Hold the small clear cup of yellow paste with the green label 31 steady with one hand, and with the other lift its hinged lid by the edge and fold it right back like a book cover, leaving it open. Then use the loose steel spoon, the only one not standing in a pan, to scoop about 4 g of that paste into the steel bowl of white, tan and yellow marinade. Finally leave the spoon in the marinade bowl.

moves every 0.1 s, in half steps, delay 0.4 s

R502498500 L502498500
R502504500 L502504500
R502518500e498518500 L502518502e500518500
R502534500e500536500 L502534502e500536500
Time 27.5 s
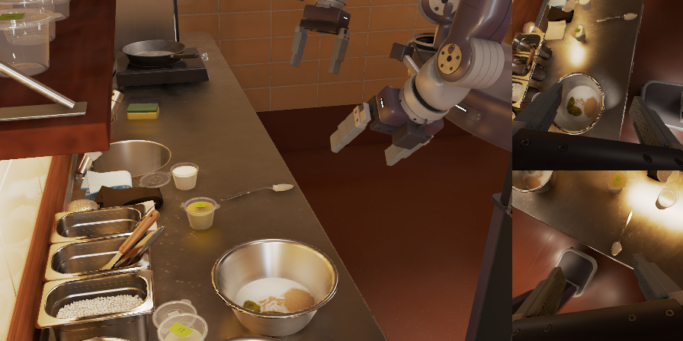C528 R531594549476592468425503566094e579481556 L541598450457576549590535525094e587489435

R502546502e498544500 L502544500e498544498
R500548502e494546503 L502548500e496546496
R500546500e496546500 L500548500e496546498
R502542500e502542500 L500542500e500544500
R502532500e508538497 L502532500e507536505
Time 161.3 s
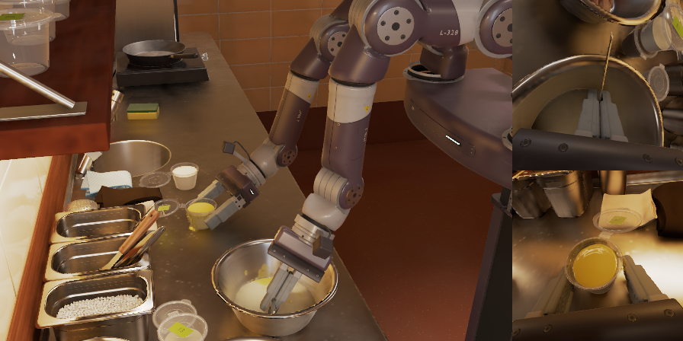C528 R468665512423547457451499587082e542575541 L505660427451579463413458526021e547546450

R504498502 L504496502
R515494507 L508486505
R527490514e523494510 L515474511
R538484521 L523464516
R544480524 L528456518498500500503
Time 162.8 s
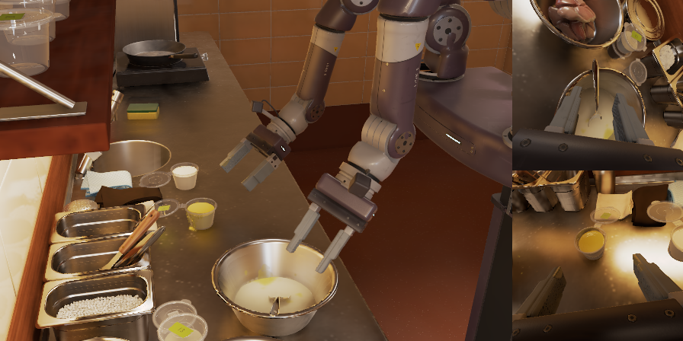C528 R487647527429557460451500587094e554552550 L520633426445576466422466553049e561522448

R513474515503500494500 L515474491494512497500
Re482482504 L504492496498504498503e512494497
Le506502503
hold
L502496502
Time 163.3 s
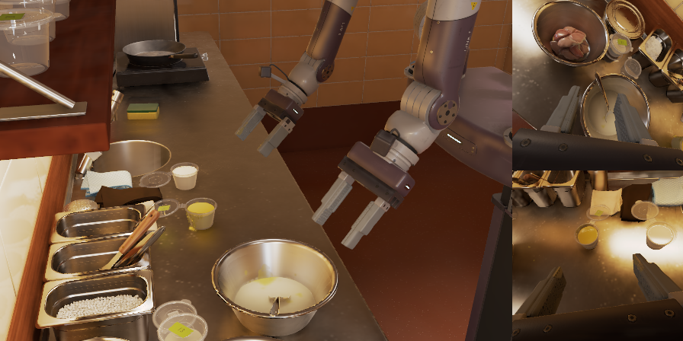C528 R496632536435566463451500587094e563533553 L528618421441575470436478573049e577507443

hold
R504498502
hold
hold
L502500500
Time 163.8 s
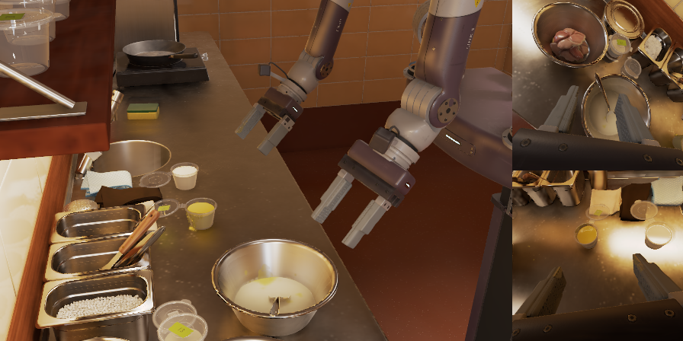C528 R495632536435567464451500587094e562530554 L527617421441575470436479574052e580507444

hold
hold
hold
hold
hold
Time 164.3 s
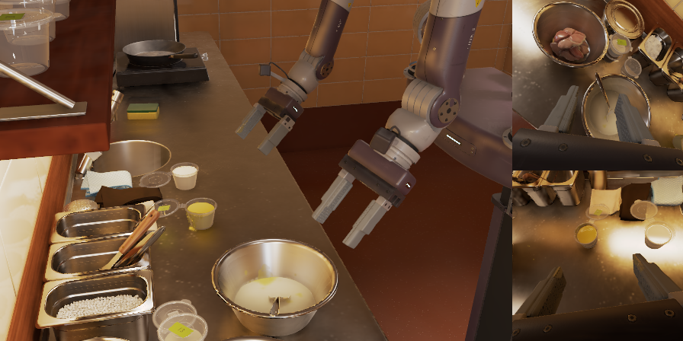C528 R495632536435567464451500587094e561530554 L528618421441575470436479574052e579507444

hold
hold
hold
hold
hold
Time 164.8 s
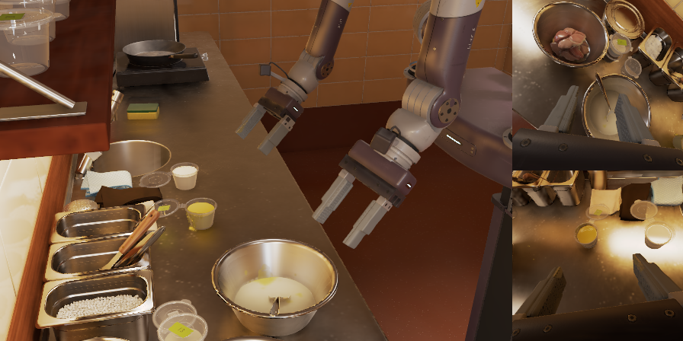C528 R495632536435567464451500587094e561530554 L528618421441575470436479574052e579507444

hold
hold
hold
hold
hold
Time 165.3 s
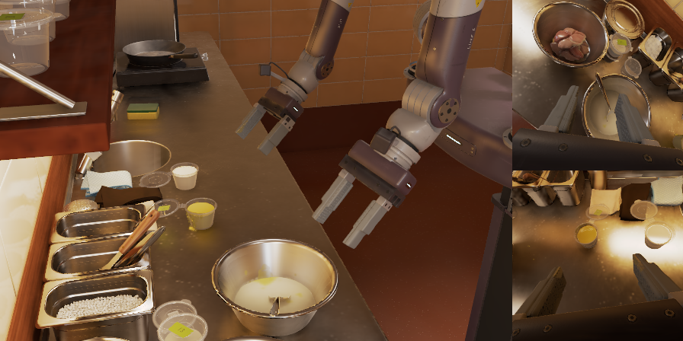C528 R495632536435567464451500587094e561530554 L528618421441575470436479574052e579507444

done
